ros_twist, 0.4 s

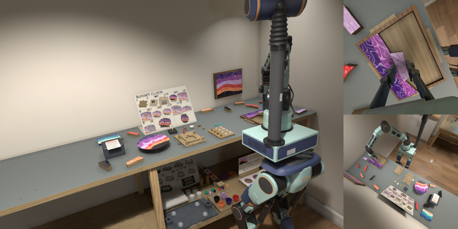R 456 -355 63, 0 -1 -100, -96 26 0, 33. Base. Camera -759 875 648, 88 -35 -33, -40 -91 -11

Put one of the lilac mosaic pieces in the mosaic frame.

twist: {linear: {x: 0.000, y: 0.001, z: -0.023}, angular: {x: 0.00, y: 0.00, z: 0.00}}
gripper: {position: 0.000}
cmd_vel: {linear: {x: 0.000, y: 0.000}, angular: {z: 0.000}}
